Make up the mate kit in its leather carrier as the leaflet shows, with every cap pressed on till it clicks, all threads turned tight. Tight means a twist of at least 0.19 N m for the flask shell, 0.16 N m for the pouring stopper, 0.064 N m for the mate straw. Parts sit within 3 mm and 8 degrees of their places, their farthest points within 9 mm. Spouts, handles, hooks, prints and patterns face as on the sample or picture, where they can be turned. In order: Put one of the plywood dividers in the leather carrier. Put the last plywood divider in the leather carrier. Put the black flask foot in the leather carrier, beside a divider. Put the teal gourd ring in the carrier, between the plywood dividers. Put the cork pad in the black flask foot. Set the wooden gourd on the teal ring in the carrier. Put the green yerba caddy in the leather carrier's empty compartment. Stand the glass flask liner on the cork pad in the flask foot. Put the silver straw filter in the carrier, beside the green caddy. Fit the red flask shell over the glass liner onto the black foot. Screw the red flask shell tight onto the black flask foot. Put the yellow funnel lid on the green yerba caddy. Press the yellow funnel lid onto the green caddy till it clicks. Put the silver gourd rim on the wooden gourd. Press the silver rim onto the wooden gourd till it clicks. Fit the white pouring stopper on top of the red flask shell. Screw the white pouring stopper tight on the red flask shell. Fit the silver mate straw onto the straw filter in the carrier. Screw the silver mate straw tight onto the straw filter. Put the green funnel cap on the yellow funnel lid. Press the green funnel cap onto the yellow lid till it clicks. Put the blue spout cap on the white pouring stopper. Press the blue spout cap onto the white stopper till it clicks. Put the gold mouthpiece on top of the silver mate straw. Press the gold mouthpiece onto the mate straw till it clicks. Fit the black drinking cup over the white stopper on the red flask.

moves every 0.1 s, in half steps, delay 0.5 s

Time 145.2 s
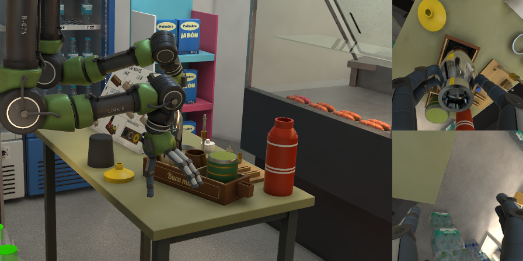C517 R494645593535591478579459454126t500425646i512574647m488574647e410591560 L487627688499600500541501591062t500540645i512460647m488460647e396591673

hold
Lt500491499i500507499m500508499
Lt500500501i500500501m500500501
Lt500501500i500499500m500498500
Lt500502500i500497500m500497500
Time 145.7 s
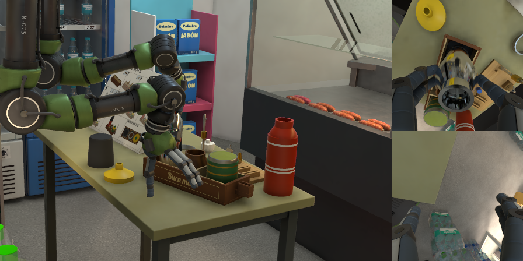C517 R493645593535591478579459454126t500425646i512574647m488574647e410591560 L487629688499600500541501591063t500540645i512460647m488460647e396591673

Lt500503500i500496500m500497500
Lt500508500i500493500m500493500
Lt500509500i500493500m500493500
hold
Lt500503500
hold
L497492501
L497478501
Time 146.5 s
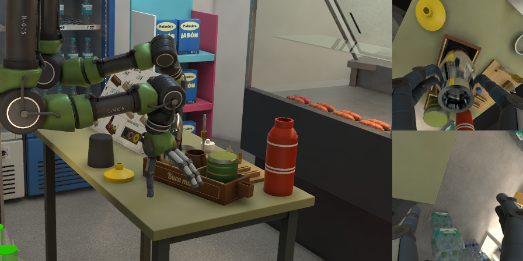C517 R494645593535591478579459454126t500425646i512574647m488574647e410591560 L487629688499600500541501591073t500545645i512455647m488455647e396591673

L498460499
L498446499
L498438499
L498436499
L498442499
